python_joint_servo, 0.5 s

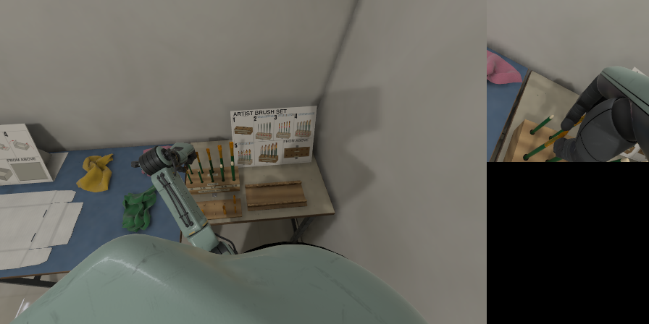R joints -76 18 104 -29 -93 37, 302 539 975, 6 0 -100, 86 50 5, 3, tips 19 40 148, 21 73 150, 8 52 87, -13 48 78. Torso joints 707. Base. Head 40 54. Camera 86 47 1677, 45 37 -81, 64 -77 0
arm.servo_j([-1.333, 0.321, 1.816, -0.500, -1.617, 0.639])
arm.gripper.move(0.003)
arm.move_thumb(0.019, 0.040, 0.148)
arm.move_index(0.021, 0.073, 0.150)
arm.move_middle(0.008, 0.052, 0.087)
arm.move_ring(-0.013, 0.048, 0.078)
torso.move(0.707)
base.move(0.000, 0.000, 0.000)
head.move(0.692, 0.951)

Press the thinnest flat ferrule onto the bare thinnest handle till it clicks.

arm.servo_j([-1.311, 0.252, 1.992, -0.412, -1.673, 0.468])
arm.move_thumb(0.019, 0.039, 0.148)
arm.move_index(0.021, 0.072, 0.150)
arm.move_middle(0.008, 0.052, 0.089)
arm.move_ring(-0.013, 0.048, 0.080)
head.move(0.690, 0.951)
